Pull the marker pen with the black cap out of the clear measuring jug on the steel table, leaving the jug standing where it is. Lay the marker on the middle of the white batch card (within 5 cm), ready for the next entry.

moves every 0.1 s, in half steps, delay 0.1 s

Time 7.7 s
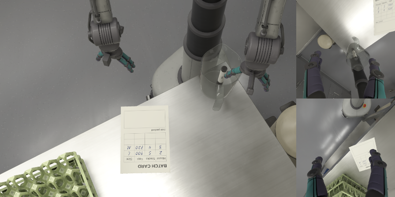C569 R464749370500600500596500471083t500450596i508549597m492549597e462663405 L548729347500600500404500529083t500550596i508451597m492451597e556648387

hold
R513498501498494499500t500504500i500496500m500496500
R534498501494484498500t500507500i500493500m500493500
R555496504492472494500t500510500i500490500m500490500
R569492505488460493500t500510500i500490500m500490500
R576488504484450491500t500509500i500490500m500490500
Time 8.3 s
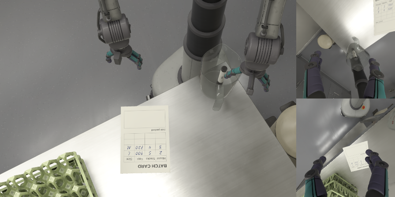C569 R472748370503600496599496486070t500459596i508540597m492540597e464661405 L548729347500600500404500529083t500550596i508451597m492451597e556648387

R578488505482442490500t500507500i500496500m500496500
R576486504481440488500t500506500i500496500m500496500
R576484506481440488500t500503500i500501500m500501500
R576484506481440490500t500503501i500492500m500492500
R576484506481440490500t500496500i500499500m500499500
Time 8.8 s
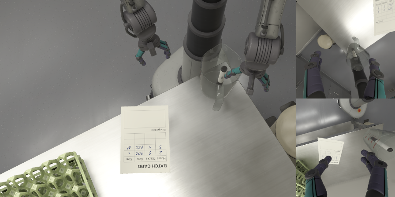C569 R493745371518597485591489539054t500468597i508534597m492534597e468658405 L548729347500600500404500529083t500550596i508451597m492451597e556648387

R576484504481440488500t500499499i500498499m500498499
R575484503481438488500t500504499i500496499m500496499
R575488503481440490500t500518497i500487498m500487498
R576492504481440490500t500501500i500501500m500501500
R575502502482446490500
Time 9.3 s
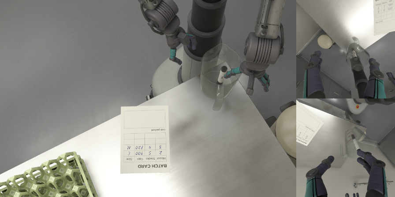C569 R514741373538591484555492583036t500476596i508524596m492524596e468660404 L548729347500600500404500529083t500550596i508451597m492451597e556648387

R570512499487454490500
R557520498490464493500i500503500m500503500
R536524498492474494500t500499500
R518518499495484496500
R506508500
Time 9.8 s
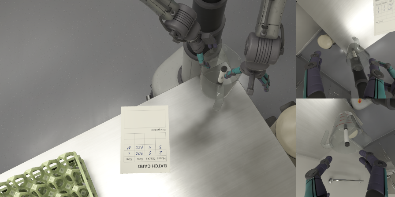C569 R529745372549587490522499598050t500469596i508530597m492530597e471670398 L548729347500600500404500529083t500550596i508451597m492451597e556648387

hold
R500500500
hold
hold
R507518499t500502500i500498500m500498500
R515536500t500505500i500495500m500495500
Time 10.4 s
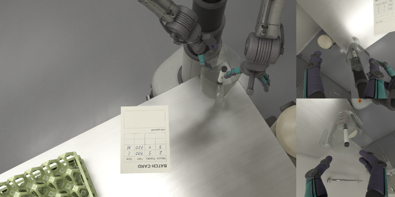C569 R529746372549587490521500598050t500469596i508530597m492530597e471672397 L548729347500600500404500529083t500550596i508451597m492451597e556648387

R520544500i500495500m500495500
R520544498497500501500i500495500m500495500
R520544498t500505500i500495500m500495500
R522544499i500495500m500495500
R523542497t500505500i500495500m500495500
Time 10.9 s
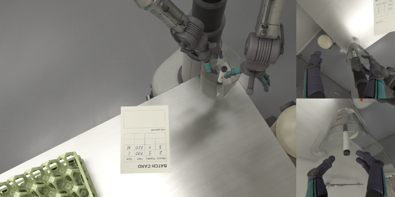C569 R534758372549587489521501598037t500475596i508523597m492523597e480678394 L548729347500600500404500529083t500550596i508451597m492451597e556648387

R520540498t500505500i500495500m500495500
R516530498t500505500i500495500m500495500
R512520498t500506500i500495500m500495500
R504510500t500506500i500495500m500495500
Rt500506500i500495500m500495500
